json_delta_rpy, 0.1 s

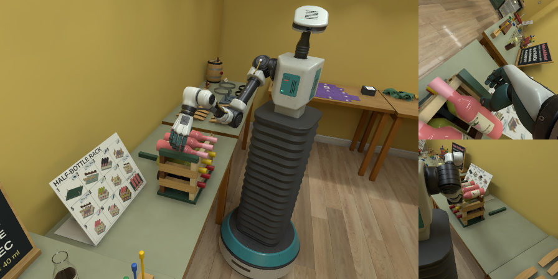R 602 -255 291, 1 -18 -98, 91 41 -7, 34, tips 14 23 124, 21 71 125, 4 71 125, -13 72 122, -28 73 109. Base. Camera 1416 383 902, -75 -46 -48, -56 83 7

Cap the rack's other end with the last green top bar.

{"arm": {"position": {"x": -6.1, "y": -22.1, "z": 3.0}, "rotation": {"roll": 0.1, "pitch": 0.2, "yaw": -0.1}}}
